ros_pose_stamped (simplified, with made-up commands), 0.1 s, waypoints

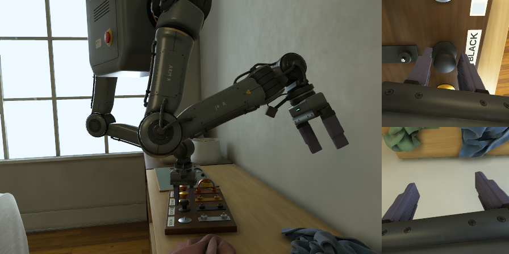R 285 -480 327, 21 -39 -90, 42 86 -27, 94. L 206 44 56, -1 1 -100, -71 70 1, 44. Base. Camera -396 -874 448, 57 81 -9, 82 -58 -3
right_pose: {position: {x: 0.2845, y: -0.4801, z: 0.3267}, orientation: {x: 0.196, y: 0.954, z: -0.174, w: 0.145}}
right_gripper: {position: 0.0940}
left_pose: {position: {x: 0.2061, y: 0.0438, z: 0.0556}, orientation: {x: 0.386, y: -0.922, z: -0.005, w: 0.005}}
left_gripper: {position: 0.0439}
base: {forward: 0.0000, left: 0.0000, turn_left: 0.000}

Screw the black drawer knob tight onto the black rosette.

right_pose: {position: {x: 0.2849, y: -0.4801, z: 0.3269}, orientation: {x: 0.196, y: 0.955, z: -0.171, w: 0.146}}
left_pose: {position: {x: 0.2071, y: 0.0429, z: 0.0557}, orientation: {x: 0.739, y: -0.674, z: -0.003, w: 0.004}}
base: {forward: 0.0002, left: 0.0004, turn_left: 0.000}
